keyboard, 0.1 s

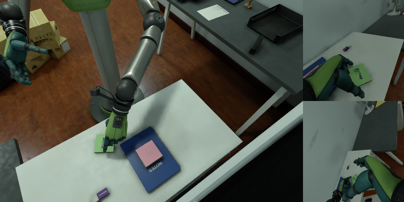R -380 425 419, 84 21 -50, -54 40 -74, 96, tips 15 -12 123, 21 106 124, 4 106 125, -13 107 122, -28 104 102. L -173 675 275, -40 92 -1, -2 0 100, 63, tips 15 8 124, 15 -96 126, 6 -43 75, -10 -40 66, -21 -39 60. Camera 714, 1 83 56, 100 -1 0

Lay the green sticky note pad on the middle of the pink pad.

L> s1
